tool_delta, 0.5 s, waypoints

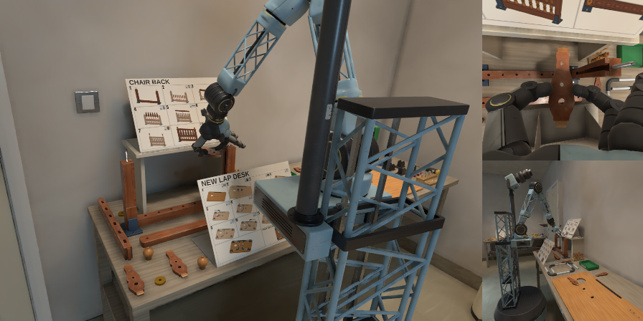R -94 440 1243, -11 87 48, 85 -16 50, 32, tips 0 -30 159, 30 126 155, 0 26 160, -30 129 153. Base. Camera 1469, 2 35 93, 100 -6 0

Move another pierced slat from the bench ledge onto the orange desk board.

R504669443492498506486t500511495i500500500m500483492r500500500
